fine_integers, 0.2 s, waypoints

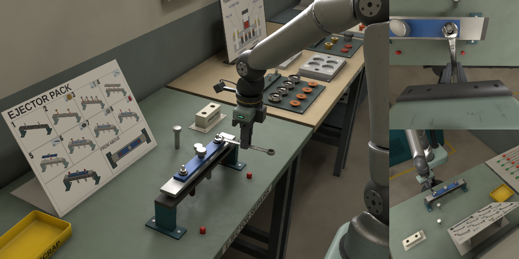R 434 -142 139, 0 0 -100, 10 -100 0, 13. Camera 10 841 795, 44 -74 -50, -86 -52 1
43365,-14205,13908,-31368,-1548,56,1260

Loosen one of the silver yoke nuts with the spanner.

43588,-15242,13907,-31183,-3732,53,0
